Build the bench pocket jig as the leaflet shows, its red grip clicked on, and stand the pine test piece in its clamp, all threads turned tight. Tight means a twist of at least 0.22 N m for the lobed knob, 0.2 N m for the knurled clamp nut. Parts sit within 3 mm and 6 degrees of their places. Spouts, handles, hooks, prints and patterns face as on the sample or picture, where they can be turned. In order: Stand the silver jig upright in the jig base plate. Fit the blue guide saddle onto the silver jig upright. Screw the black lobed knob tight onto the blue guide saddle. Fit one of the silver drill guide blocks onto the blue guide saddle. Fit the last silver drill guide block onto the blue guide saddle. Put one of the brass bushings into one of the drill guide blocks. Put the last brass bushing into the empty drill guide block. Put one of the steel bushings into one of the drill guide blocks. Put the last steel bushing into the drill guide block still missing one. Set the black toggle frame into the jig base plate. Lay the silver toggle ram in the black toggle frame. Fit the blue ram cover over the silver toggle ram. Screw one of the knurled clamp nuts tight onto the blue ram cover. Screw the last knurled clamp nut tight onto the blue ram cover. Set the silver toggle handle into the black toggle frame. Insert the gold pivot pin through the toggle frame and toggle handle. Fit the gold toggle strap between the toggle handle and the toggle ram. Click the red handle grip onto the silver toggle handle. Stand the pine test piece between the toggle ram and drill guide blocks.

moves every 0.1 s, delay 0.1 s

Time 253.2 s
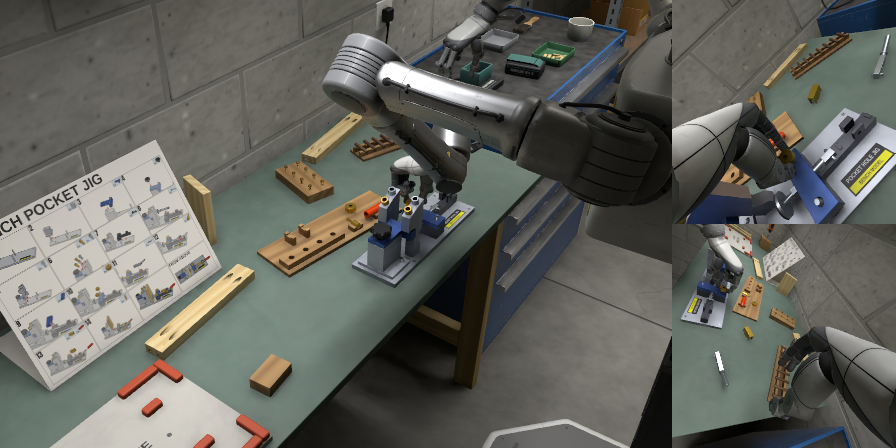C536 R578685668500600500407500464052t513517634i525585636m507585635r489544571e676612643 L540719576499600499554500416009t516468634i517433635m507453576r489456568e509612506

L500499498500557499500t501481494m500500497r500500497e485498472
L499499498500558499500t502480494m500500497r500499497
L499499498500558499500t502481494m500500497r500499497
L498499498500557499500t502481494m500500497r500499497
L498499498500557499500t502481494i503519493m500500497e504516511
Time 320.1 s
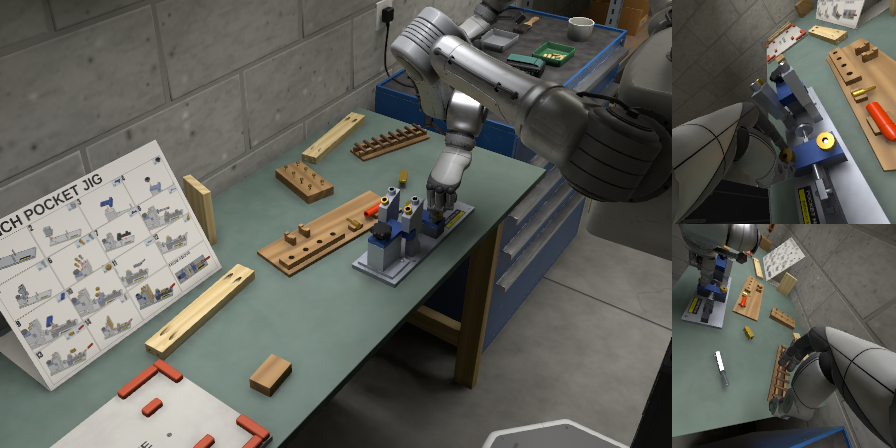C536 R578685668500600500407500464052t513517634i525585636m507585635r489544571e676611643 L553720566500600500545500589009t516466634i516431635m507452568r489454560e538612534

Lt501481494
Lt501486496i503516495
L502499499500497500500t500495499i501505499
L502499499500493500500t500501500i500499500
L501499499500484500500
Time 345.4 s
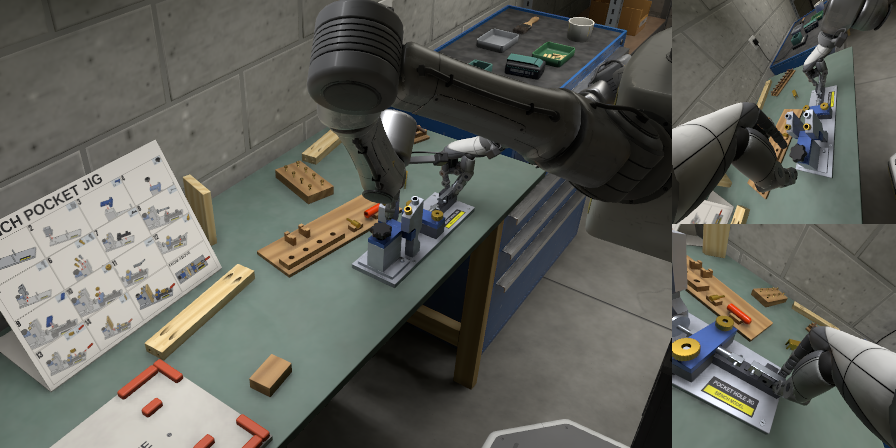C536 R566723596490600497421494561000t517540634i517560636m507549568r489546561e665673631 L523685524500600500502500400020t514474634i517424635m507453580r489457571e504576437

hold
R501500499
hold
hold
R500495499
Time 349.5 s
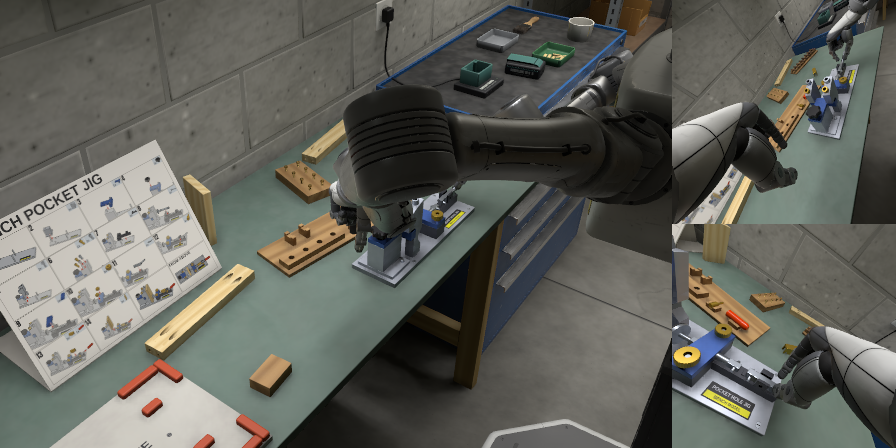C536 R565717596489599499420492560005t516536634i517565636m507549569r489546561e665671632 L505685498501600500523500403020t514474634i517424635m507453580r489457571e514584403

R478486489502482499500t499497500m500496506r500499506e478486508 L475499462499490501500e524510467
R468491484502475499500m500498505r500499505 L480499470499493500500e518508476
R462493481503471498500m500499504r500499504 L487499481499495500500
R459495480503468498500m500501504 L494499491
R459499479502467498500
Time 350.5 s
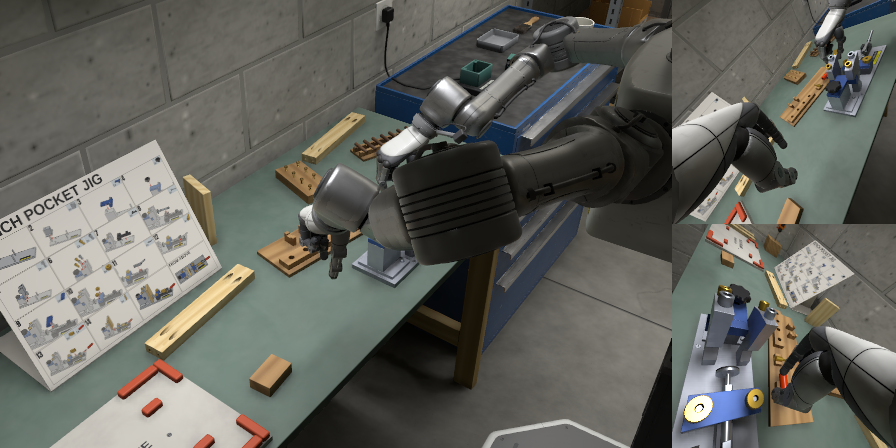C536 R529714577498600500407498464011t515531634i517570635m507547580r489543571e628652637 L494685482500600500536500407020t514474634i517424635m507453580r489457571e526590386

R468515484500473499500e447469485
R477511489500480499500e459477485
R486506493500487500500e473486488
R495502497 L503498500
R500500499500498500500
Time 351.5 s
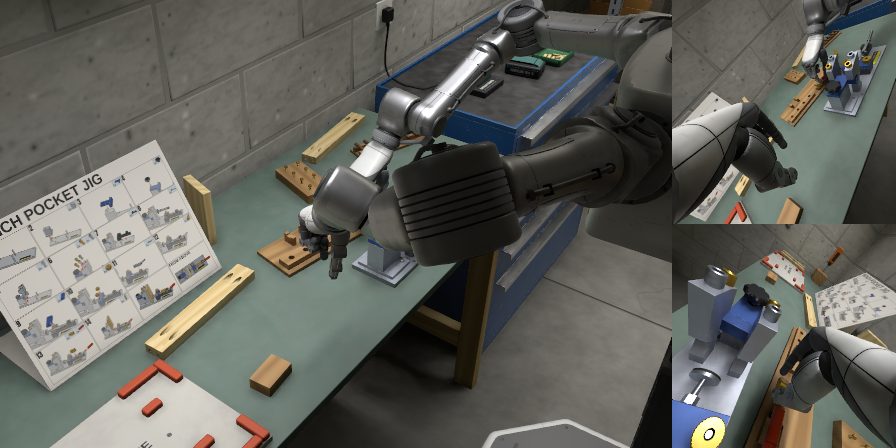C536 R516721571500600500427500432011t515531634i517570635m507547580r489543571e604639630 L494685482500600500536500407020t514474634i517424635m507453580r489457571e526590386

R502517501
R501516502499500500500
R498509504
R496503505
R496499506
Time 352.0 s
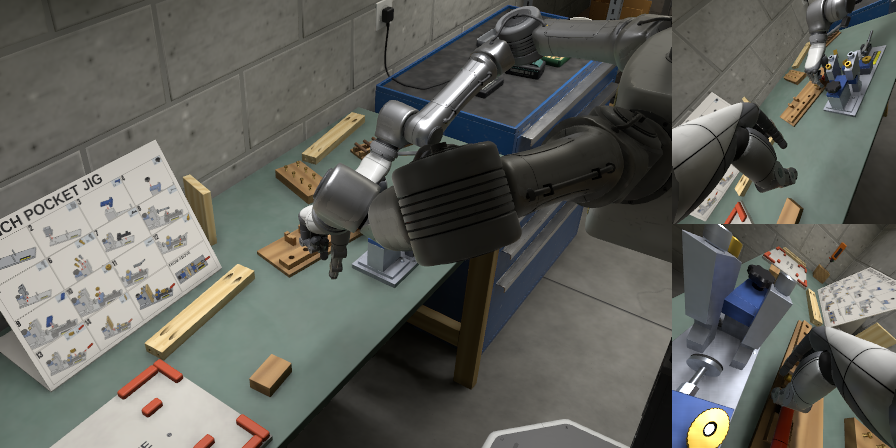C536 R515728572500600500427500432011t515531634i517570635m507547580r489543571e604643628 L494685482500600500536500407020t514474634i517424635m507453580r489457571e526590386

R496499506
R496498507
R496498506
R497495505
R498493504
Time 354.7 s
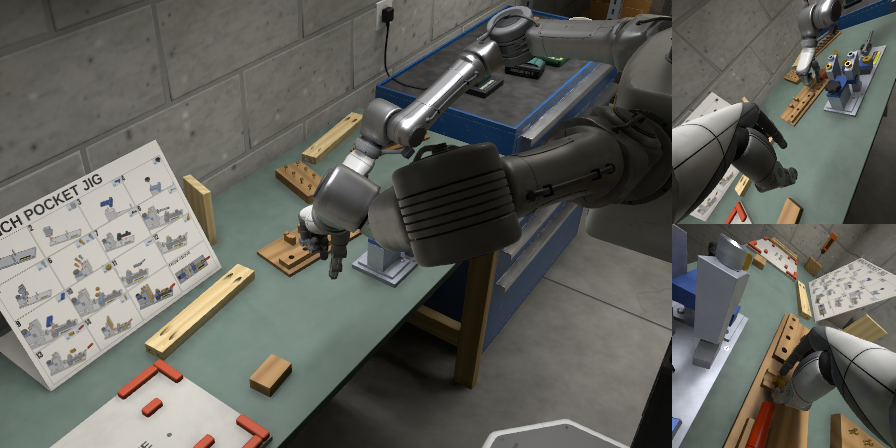C536 R506729576500600500423500437012t515531635i517570635m507547580r489543571e598642625 L494685482500600500536500407020t514474634i517424635m507453580r489457571e526590386

hold
hold
Rt500503499i500499500
Rt501510498i501492498m500500498r500500498
Rt501517496i502485496m500500496r500500497
R502498500t501515496i502487496r500500497
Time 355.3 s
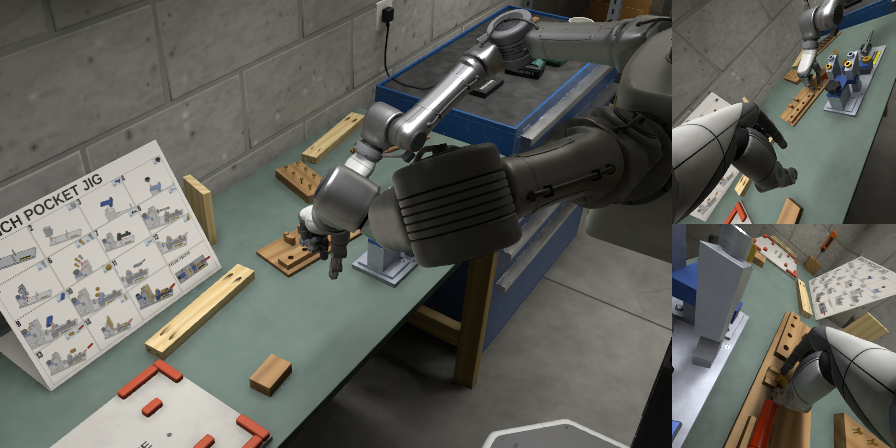C536 R506730575499600501422500437009t516533634i517569635m507547580r489543571e598644624 L494685482500600500536500407020t514474634i517424635m507453580r489457571e526590386

R502492500t500508498i501494498m500500497r500500497
R501485500t499501500i500499500m500500497r500500497
R501482500t499501500m500500497r500500497
R501483500t500504499i500497499m500500497r500501497
R502489500t500505499i500496499m500500497r500501497
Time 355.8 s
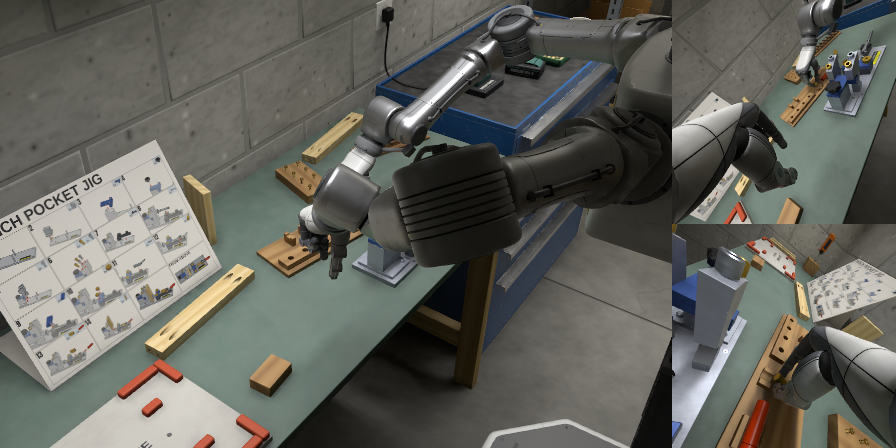C536 R506726575499600501422500437003t516537633i517565634m507547574r489543566e599641626 L494685482500600500536500407020t514474634i517424635m507453580r489457571e526590386

Rt500505499m500500497r500501497
Rt500504499m500500497r500501498
Rt500504499i501495499m500501498
R502498500t500504499m500501498r500501499
R508493501500499501500t500505499
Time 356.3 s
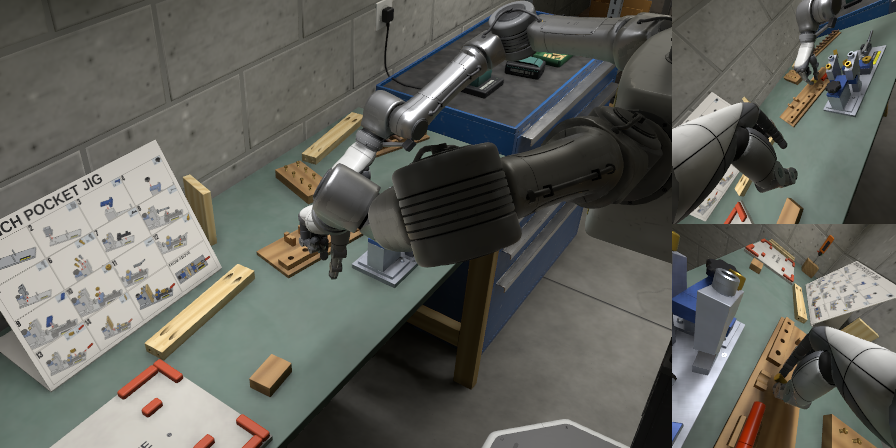C536 R506724575499600501422500437002t517538633i517565634m507547570r489545562e599640626 L494685482500600500536500407020t514474634i517424635m507453580r489457571e526590386

R516487502501498501500t500505499
R529479503501496502500
R538473505502494503500t500506498i501494498
R546473506502493504500t500508498i501492498
R551477506502493504500t500510497i501491497r500501499
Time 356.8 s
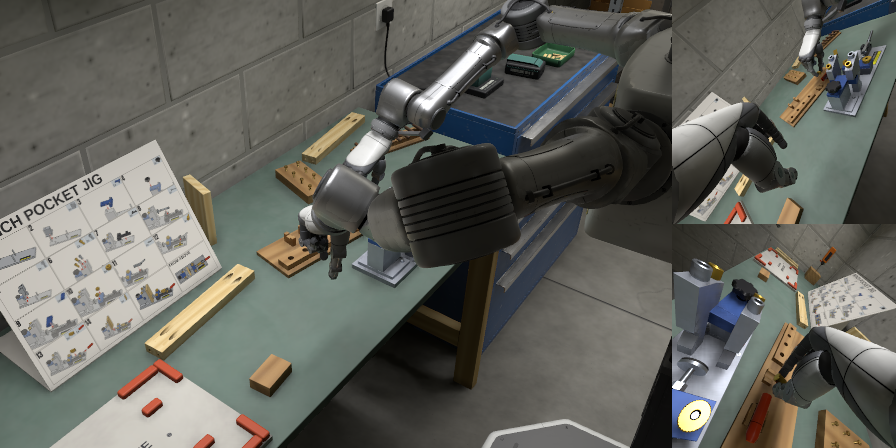C536 R516716577496600503426499433002t517538634i517564634m507548569r489546561e608635633 L494685482500600500536500407020t514474634i517424635m507453580r489457571e526590386

R554484506502493503500t500511496i501489496e542485519
R554490506503493503500t501513496i502488496m500501499e542486516
R555494506503493503500t501514495i502486495
R556497506503493503500t501514495
R556500506503493502500t501515495
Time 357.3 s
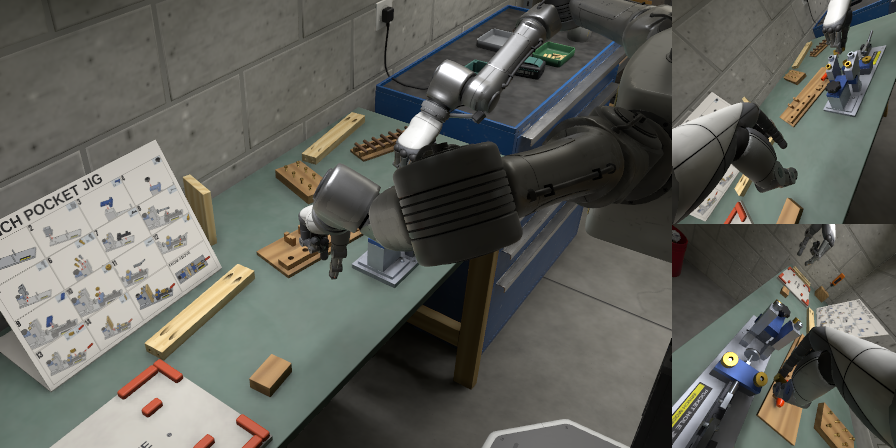C536 R542708580488599507435497424002t517539634i517564634m507549568r489547560e632629643 L494685482500600500536500407020t514474634i517424635m507453580r489457571e526590386

R556504506503493502500t501515495
R554511506503493503500t501514495
R549519505504492504500t501514495
R532531503503493503500t500514495
R515539502503494502500t500509497i502491497
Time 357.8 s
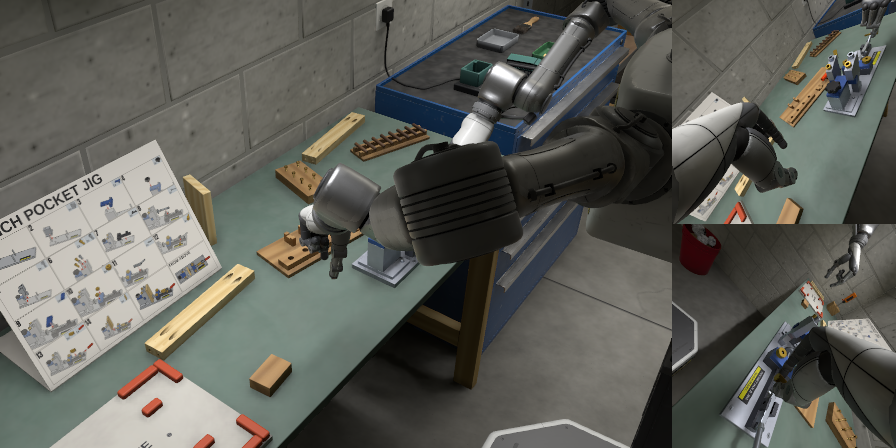C536 R569711584480597512445498416002t517539633i517564634m507549567r489547560e658628646 L495685482500600500536500407020t514474634i517424635m507453580r489457571e526590386

R502534501t500505499i501495499
R498521502501498500500t500505499
R498509501t500506498
Rt500506498m500499501r500500501
Rt500506498i501494498
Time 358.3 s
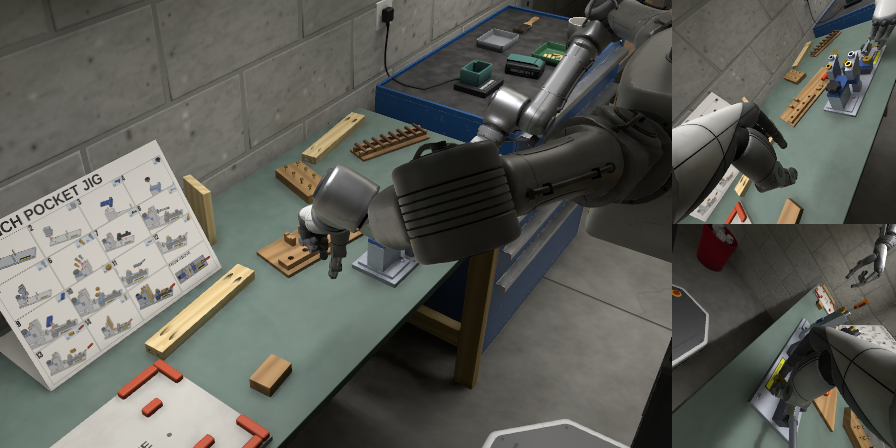C536 R571725585477597513450500413003t517538634i517564635m507549567r489547560e658637645 L494685482500600500536500407020t514474634i517424635m507453580r489457571e526590386

Rt500506498
Rt500506498
R500499500500502500500t500506498
R500498500500504500500t500506498
R499498501t500506498r500499500
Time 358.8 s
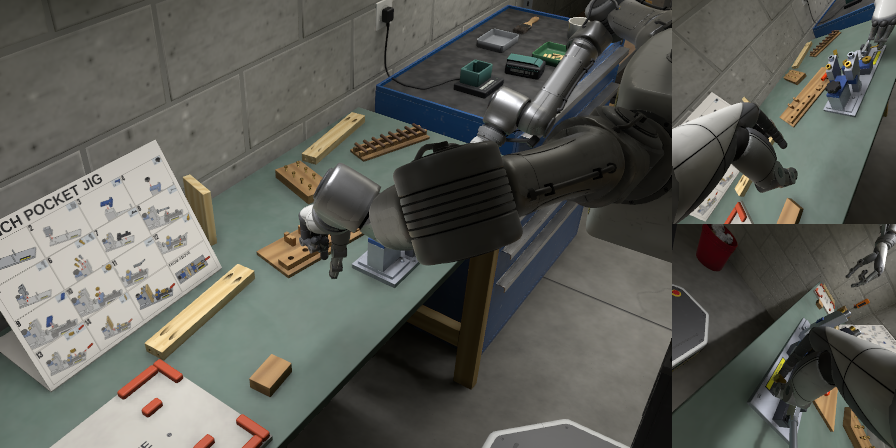C536 R572725585478597513449500414002t517538634i518564635m507548568r489547561e659637645 L494685482500600500536500407020t514474634i517424635m507453580r489457571e526590386

R498499502t500506499
R496499503t500506499
R496500503500501500500t500507498
R497500503t500507498
R498499503t500507498
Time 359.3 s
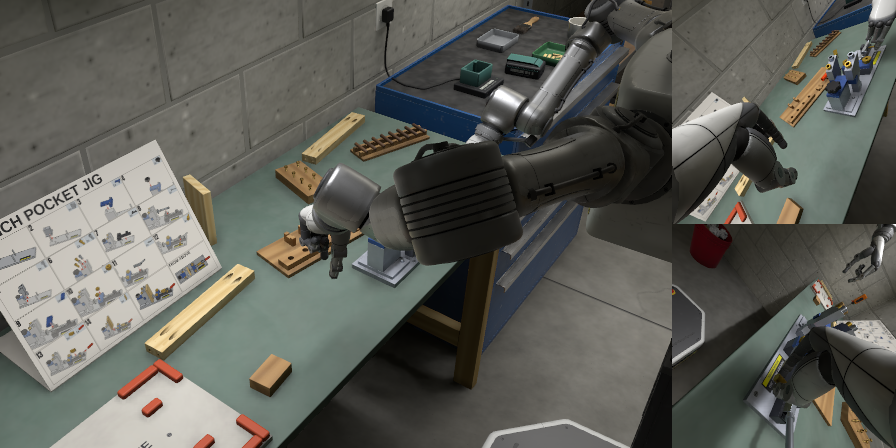C536 R570725586478597514447500415002t516538634i518564635m507548568r489546561e658638644 L494685482500600500536500407020t514474634i517424635m507453580r489457571e526590386

R499499501t500506498
R500499500t500506498
Rt500506498
Rt500506498
Rt500506498
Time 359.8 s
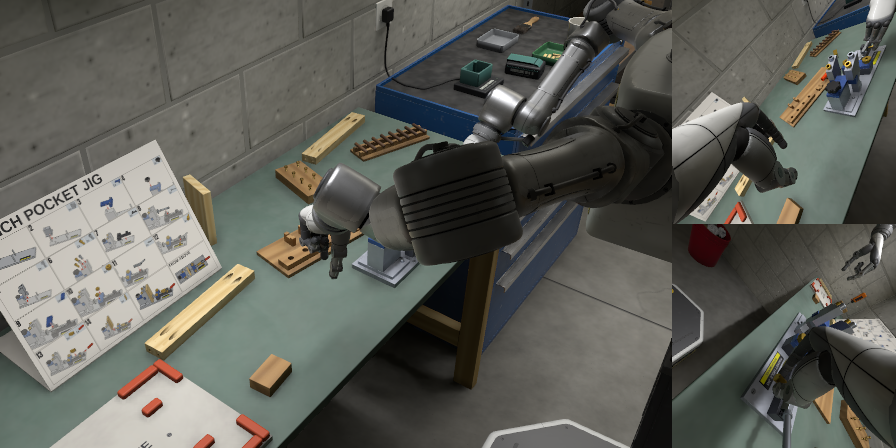C536 R569725587478597514447500415002t517538634i518564635m507548568r489546561e658637645 L495685482500600500536500407020t514474634i517424635m507453580r489457571e526590386

R499500501t500506498
R497500502500501501500t500506498
R496499502500502501500t500506498
R497499503t500506499
R497499503
R497499503
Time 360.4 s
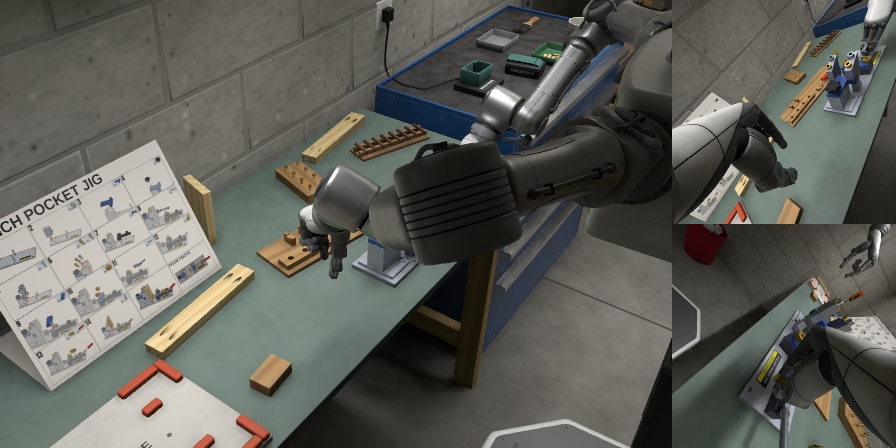C536 R567725588478596514445500416002t517538634i518564635m507548568r489546561e657638644 L495685482500600500536500407020t514474634i517424635m507453580r489457571e526590386

R498500502t500507498
hold
Rt500507498i500493498
Rt500509497i501491497
Rt500507498i501492498
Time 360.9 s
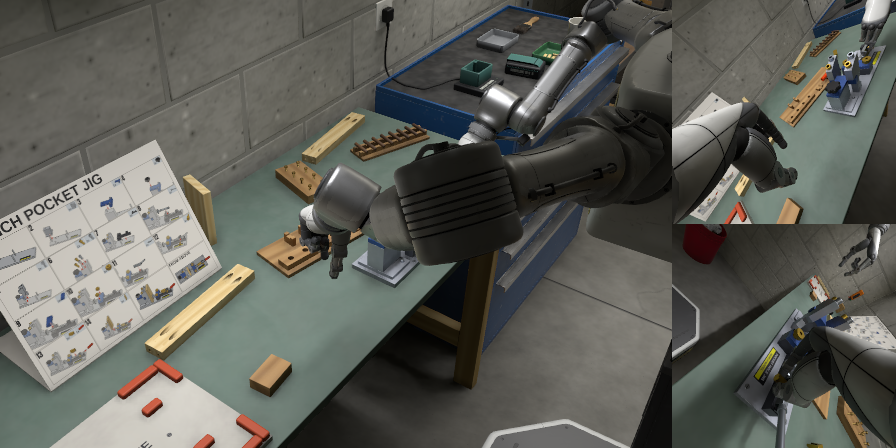C536 R566725589478596514445500416002t517538634i517564635m507548568r489546561e656637645 L495685482500600500536500407020t514474634i517424635m507453580r489457571e526590386

R500499500t500502499i501498499
Rt500499500i500501500
hold
Rt500499500i500501500
Rt500498500i500501500
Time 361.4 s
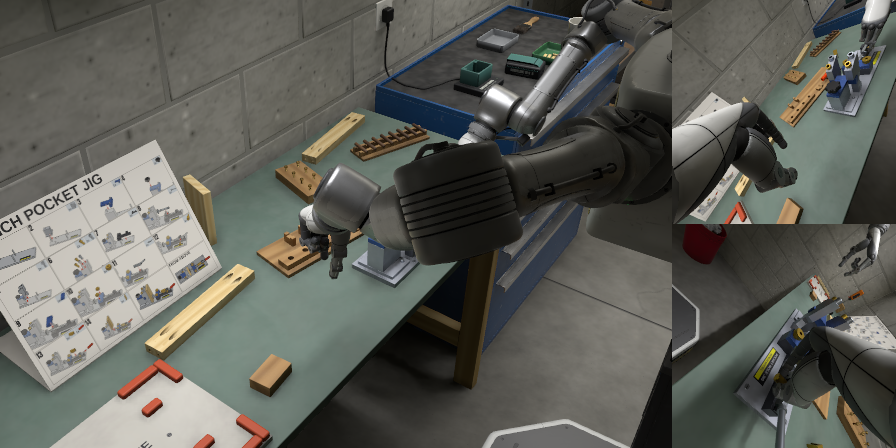C536 R566725589478596514445500416003t516538634i517566635m507548568r489546561e656637645 L495685482500600500536500407020t514474634i517424635m507453580r489457571e526590386

Rt499496500i500503500
Rt498490500i499507500m500500502r500499503
Rt498488500m500497505r500499506
Rt498490500m499498508r500498507
Rt500496500m499499507r500499506
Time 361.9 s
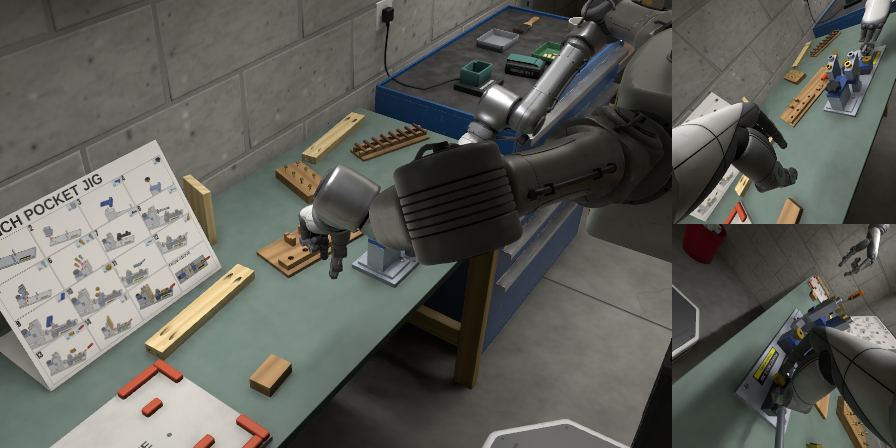C536 R566725589478596514445500416012t515531634i517571635m507548570r489545563e656637645 L495685482500600500536500407020t514474634i517424635m507453580r489457571e526590386

Rt500500501m500500504r500499504
R502498500t500506500i500497500m500501504
R503492499t501510499i501492499m500501499r500500498
R503484498501499500500t501509498m500500497r500500497
R500479501502489497500t499497501i499503501m500501502r500500501
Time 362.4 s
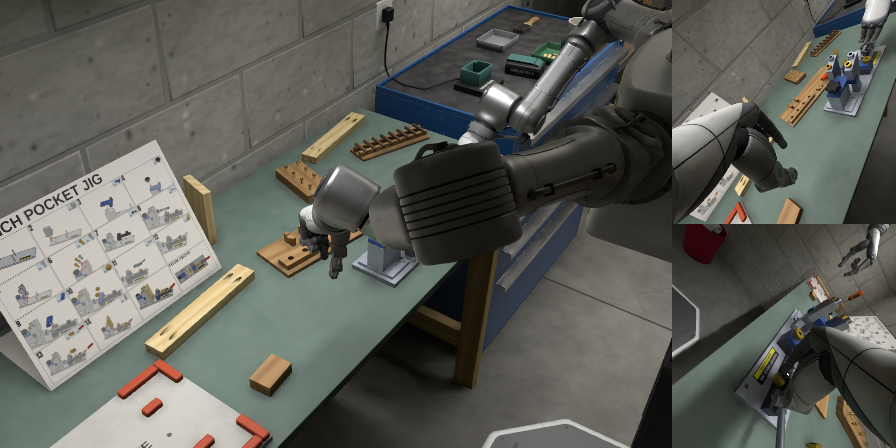C536 R566724589478596514445500416012t515531634i517570635m507546578r489543570e657637645 L494685482500600500536500407020t514474634i517424635m507453580r489457571e526590386

R496478505503479494500t499494501m500500502r500500503e458440503
R491485512504475493500m500500502e450440498 Le498500502
R489493515503475493500m500501502e454461494
R487497517503474493500e460484493
R485496518503471492500
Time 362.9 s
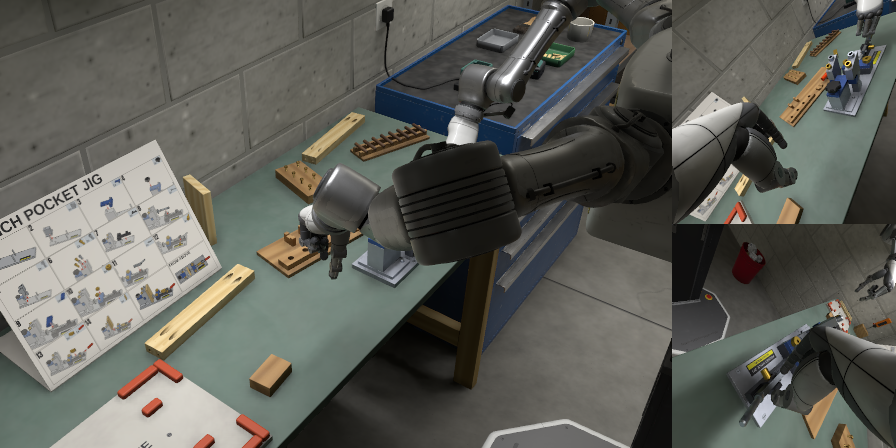C536 R563717593481597513475508403016t515528634i516573636m507546579r489544571e640615645 L494686482500600500536500407020t514474634i517424635m507453580r489457571e526590386

R484498520503468492500
R483500521502466492500
R482501521501466492500
R482501521501466493500e454513483
R482502521502466494500e454512480
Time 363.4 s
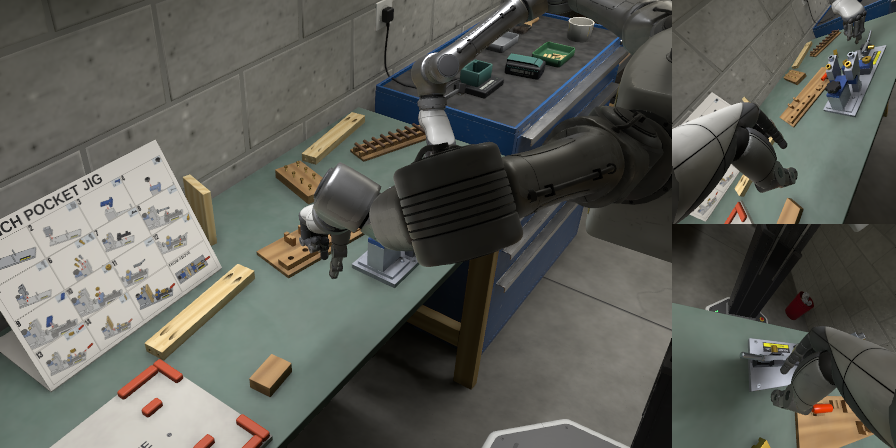C536 R555716604487599507532511406016t515528634i516573636m507547580r489544571e622619640 L495685482500600500536500407020t514474634i517424635m507453580r489457571e526590386

R482504522502466494500e453514477
R483506522501466494500e455516475
R484509522501465494500e458518473
R485510521501466495500e462519473
R486512519500469496500e466517473
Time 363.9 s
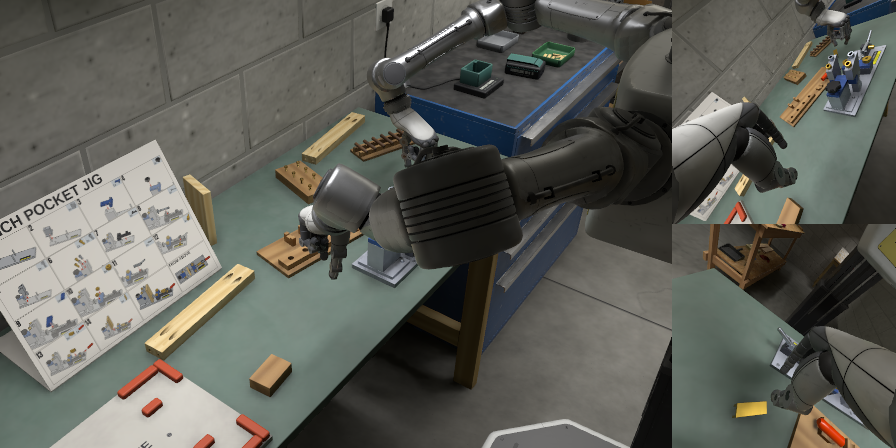C536 R546719615494600502582506443016t515528634i516573636m507547580r489544571e601626630 L494685482500600500536500407020t514474634i517424635m507453580r489457571e527590386

R488511516500473497500e472516476
R492508511500480498500
R496505507501487499500
R499502503501494499500
R501500501
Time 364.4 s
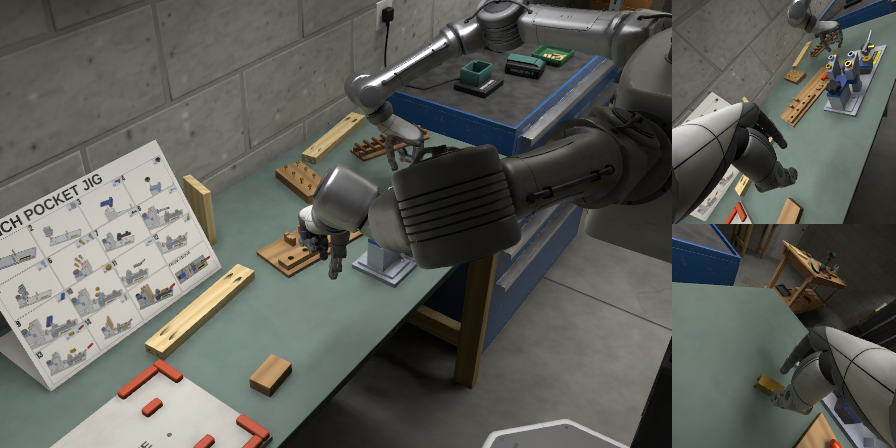C536 R540724622499600500598501481016t515528634i516573636m507547580r489544571e590632620 L494685482500600500536500407020t514474634i517424635m507453580r489457571e527590386

hold
hold
R502507500500500501500
R502513500
R502516501
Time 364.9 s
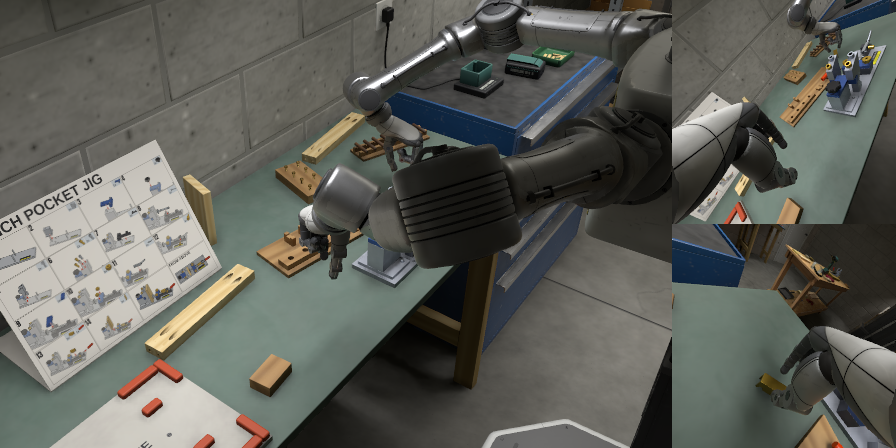C536 R540725622500600500598500482016t515528634i516573636m507547580r489544571e589633620 L494685482500600500536500407020t514474634i517424635m507453580r489457571e527590386

R501514501
R502509500
hold
hold
Rt500501500i500497499
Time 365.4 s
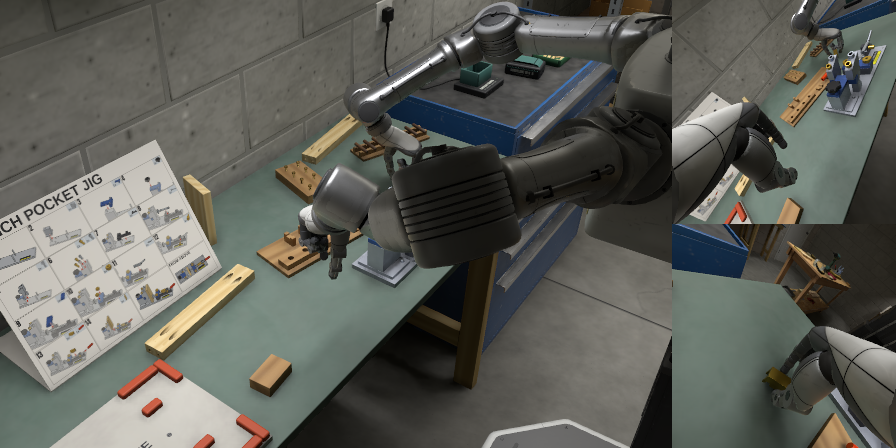C536 R540731622500600500598500482016t515528634i516573636m507547580r489544571e589638618 L494685482500600500536500407020t514474634i517424635m507453580r489457571e527590386

Rt501505500i501493499
hold
Ri500496500
Rt501503500i500497500
Rt501503500i500497500
Rt500503500i500496500
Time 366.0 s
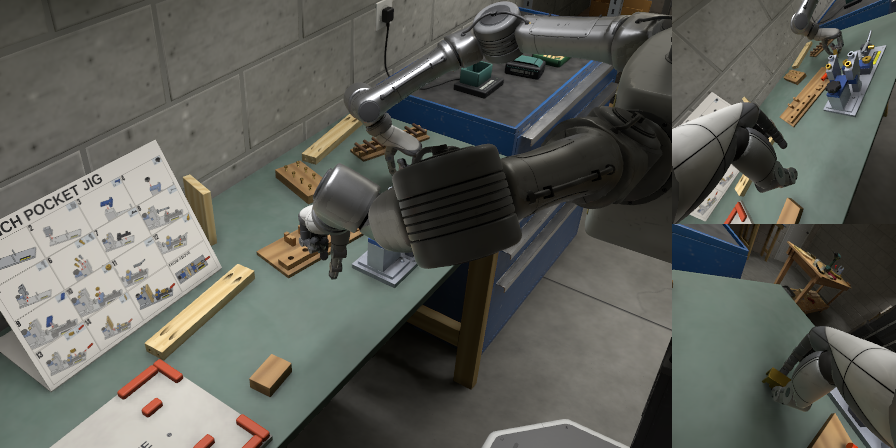C536 R540731622499600500598501482007t516534634i517566635m507547580r489544571e589638618 L494685482500600500536500407020t514474634i517424635m507453580r489457571e527590386

Ri500498499
Rt500508497i501492497m500500497r500500498
Rt501515495i502486495r500500497
Rt501516495i502485495m500500496r500500497
R502493500t501515495m500500497r500500497
R502486500t501515495m500500497r500500497
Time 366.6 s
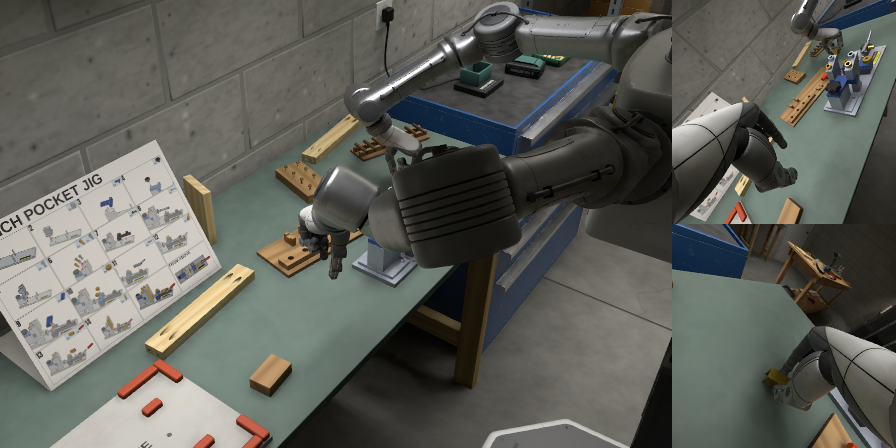C536 R540731622499600500598501482005t516535634i517564635m507548577r489544569e589638618 L494685482500600500536500407020t514474634i517424635m507453580r489457571e527590386

R501482500t501516495m500500497r500500497
R502483500t501515495m500500497r500501497
R502489500t501515496m500500497r500501497e498491499
Rt501515496m500500497r500501497e497496497
R501498500t501515495m500500497r500501497
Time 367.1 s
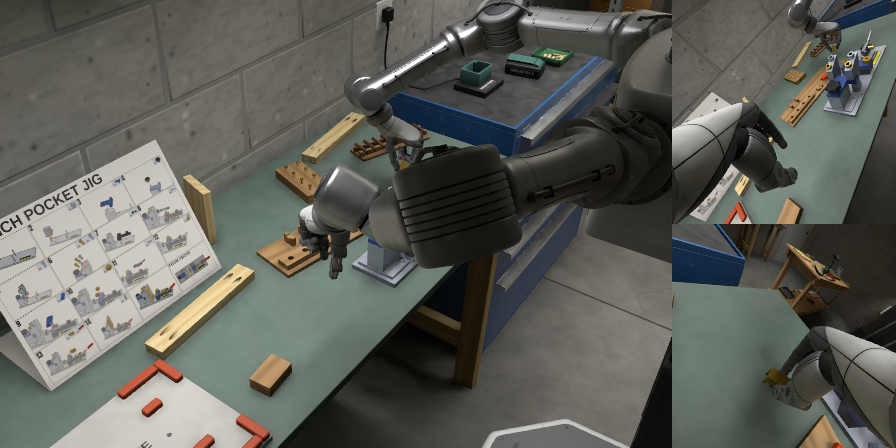C536 R540724622499600500598501482005t516535634i517564635m507548573r489545564e590632620 L494685482500600500536500407020t514474634i517424635m507453580r489457571e527590386

Rt501515495m500500497
R502498499t501515495m500500497r500501498
R505494494500502500500t501515495i503485495m500501498r500501499
R508488487500505500500t501515495
R512480477500510500500t501515495
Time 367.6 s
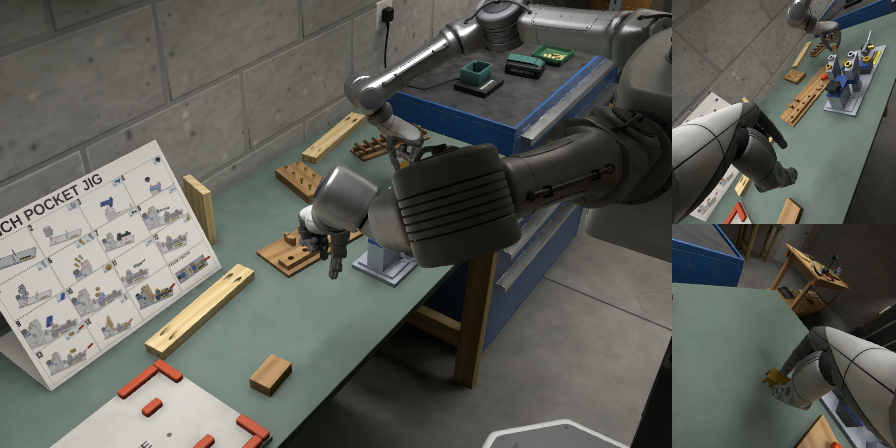C536 R540723621499600500598501481005t516536634i517564635m507548568r489546560e590631621 L494685482500600500536500407020t514474634i517424635m507453580r489457571e527590386

R515475468500514500500t501515495
R519476461500516500500t501515495e513481512
R522482456499517500500t501515495e513484511
R522490454499517500500t501515495e511490509
R521497454499516499500t501515495e508496506
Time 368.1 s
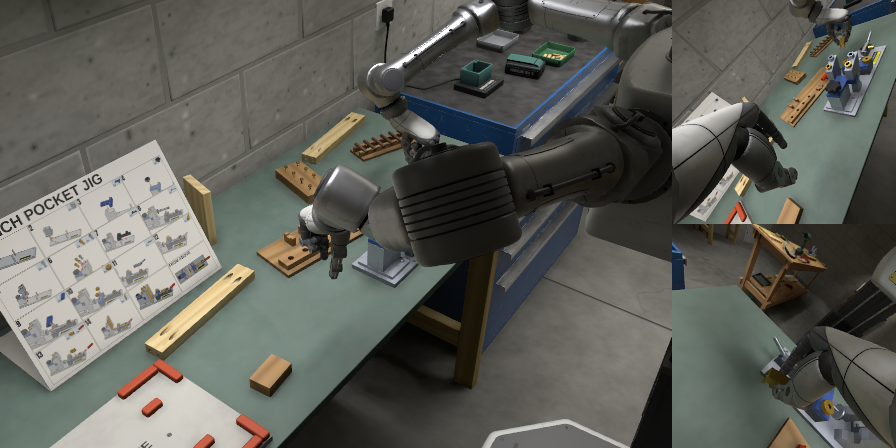C536 R548713604499600502591502459005t516536634i518565635m507549568r489546560e597622627 L494685482500600500536500407020t514474634i517424635m507453580r489457571e526590386

R519503460498514499500t501515495e506502504
R515507468498512500500t501515495e504504503
R511510479499508500500t501515495e502508501
R507510487499505500500t501515495e499509499
R504506494t501515495
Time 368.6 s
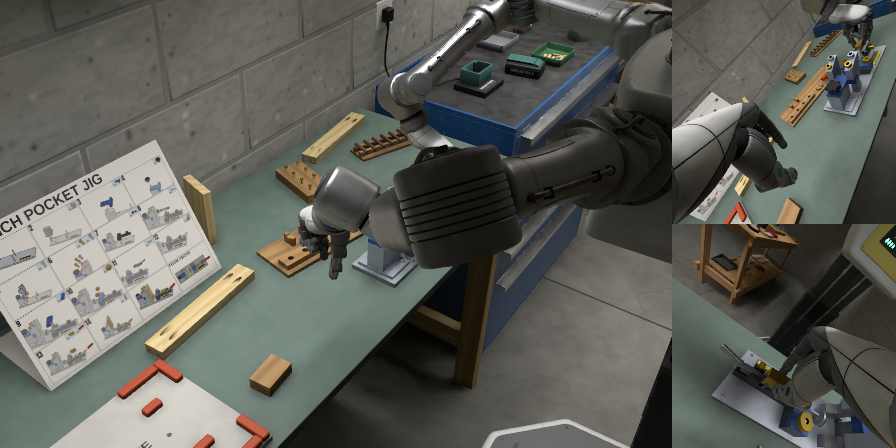C536 R556715586500600501580501439005t516536634i518565635m507549568r489546560e601621630 L494685482500600500536500407020t514474634i517424635m507453580r489457571e527590386

R502502498t501515495
Rt501515495
Rt501515495
R501500501t501515495
R501502501498501500500t502515495
R501505501497502499500t502515495
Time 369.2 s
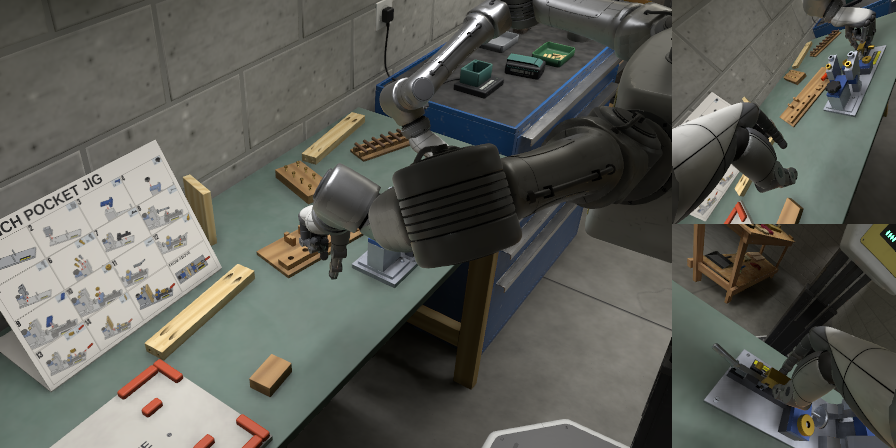C536 R557717584500600500578500438005t516536634i518565635m507549568r489546560e601623630 L494685482500600500536500407020t514474634i517424635m507453580r489457571e526590386

R501506501498502499500
R501506501
R501505500
R502505500
R502506500
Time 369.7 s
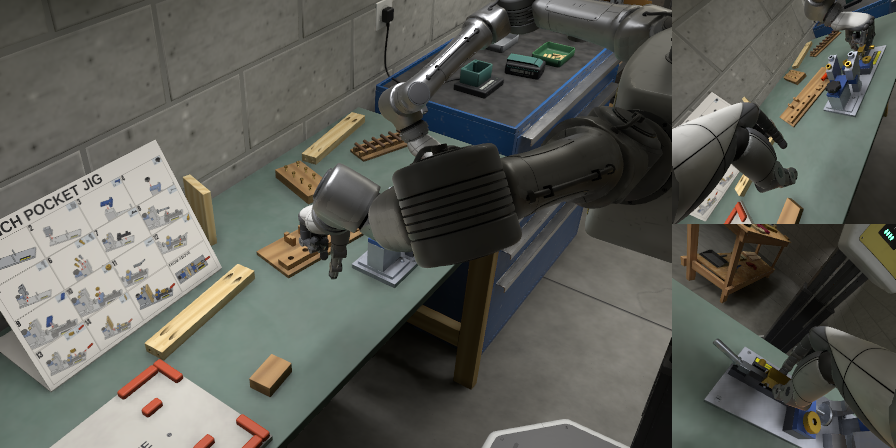C536 R556720584501600498577498436005t516536634i518565635m507549568r489546560e601626630 L494685482500600500536500407020t514474634i517424635m507453580r489457571e526590386

R502506500
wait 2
Rt502511497i501488496
Rt500504499i500496499
Rt500499500i500501500
hold
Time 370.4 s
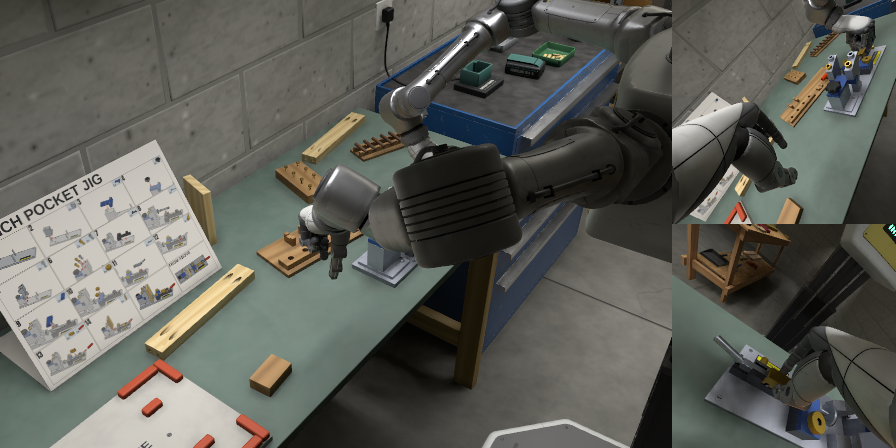C536 R557723584501600498577498436007t516535634i518566635m507549568r489546560e601627629 L494685482500600500536500407020t514474634i517424635m507453580r489457571e526590386

Ri500501500
R501500500t500499500
Rt500497500i500503500
Rt499496500i500504500
Rm500500501r500499501
Rm500499506r500498505
Rt500499500i499501500m500498508r500499506
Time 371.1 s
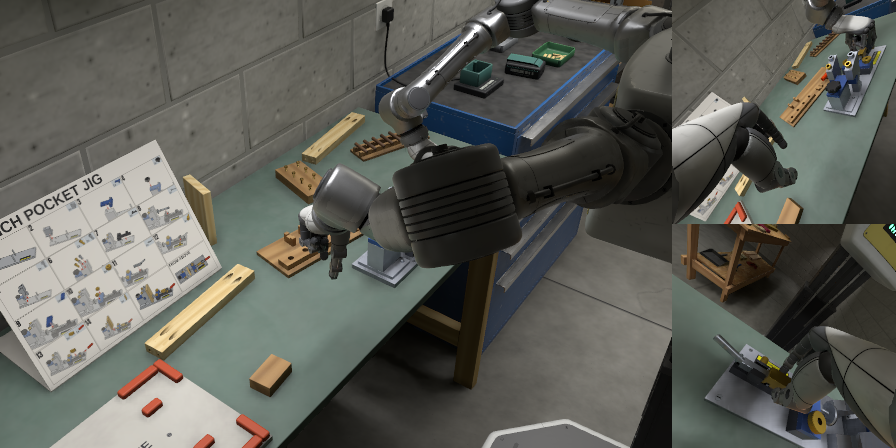C536 R556723584501600498577498436013t515530634i518570635m507549568r489546560e601628629 L494685482500600500536500407020t514474634i517424635m507453580r489457571e526590386

Ri499501500m499498508r500499506
R501498501i499501500m499500502r500499506
R501492501m500500502r500499505
R501484501m500500502
R502471500m500499503e501480502
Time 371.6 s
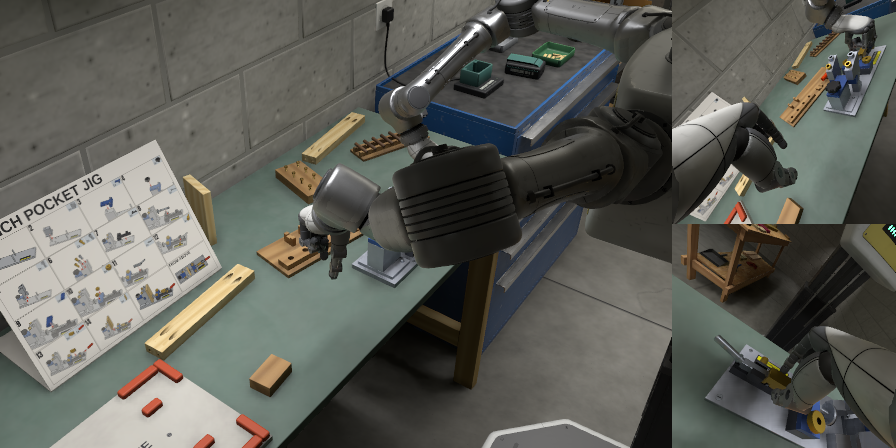C536 R556722584501600498577498436014t515530634i517572636m507547576r489544570e601627630 L494685482500600500536500407020t514474634i517424635m507453580r489457571e526590386

R502461500m500500502
R502453500m500501502
R502450500
R501451500e505471501
R501456500e503473499
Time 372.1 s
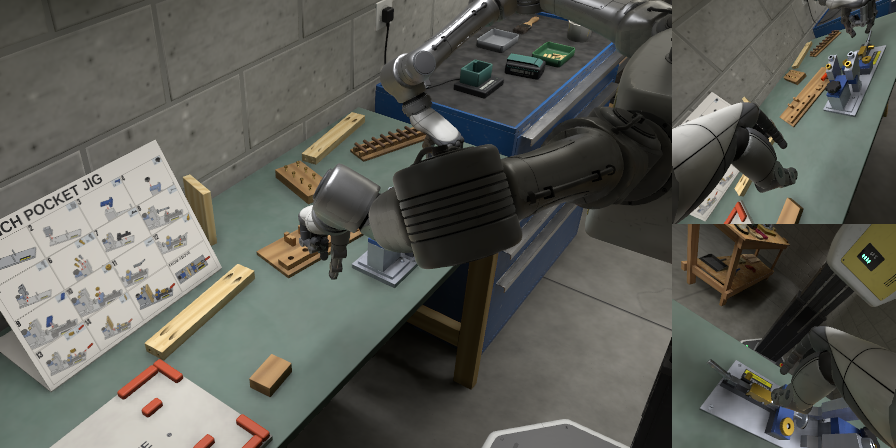C536 R557701584500600498577499436014t515530634i517572636m507547580r489544571e605614632 L494685482500600500536500407020t514474634i517424635m507453580r489457571e527590386

R501466501
R502478500
R501489501
hold
hold
